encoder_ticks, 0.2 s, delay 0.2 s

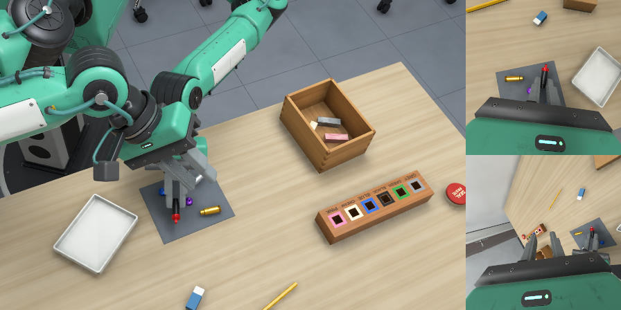R joints 60 114 -34 138 95 -66 -61, 402 -453 284, 65 -4 -76, -76 -13 -64, 28. L joints 67 -21 -85 91 -130 75 34, 349 -373 44, 15 -53 -83, -96 -27 0, 13. Torso joints 483. Camera 472 -858 976, -4 55 -84, 97 20 9
2730,3343,1664,3615,3124,1292,1349,28,2814,1814,1084,3082,568,2898,2437,13,483

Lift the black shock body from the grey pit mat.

2705,3294,1645,3601,3123,1346,1677,28,2840,1889,1159,3106,672,2834,2260,0,483
